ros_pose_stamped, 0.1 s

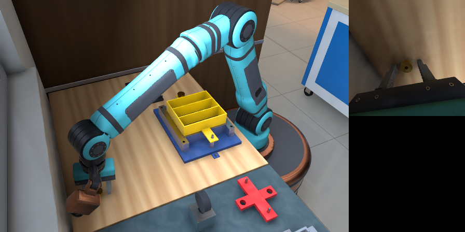R 867 -58 15, 6 -4 -100, -86 50 -7, 54. Camera 1054 467 765, -53 -54 -66, -71 70 0
pose: {position: {x: 0.8671, y: -0.0580, z: 0.0147}, orientation: {x: -0.500, y: 0.865, z: -0.032, w: 0.018}}
gripper: {position: 0.0540}

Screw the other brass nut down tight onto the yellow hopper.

pose: {position: {x: 0.8679, y: -0.0582, z: 0.0144}, orientation: {x: -0.500, y: 0.865, z: -0.033, w: 0.019}}
gripper: {position: 0.0140}
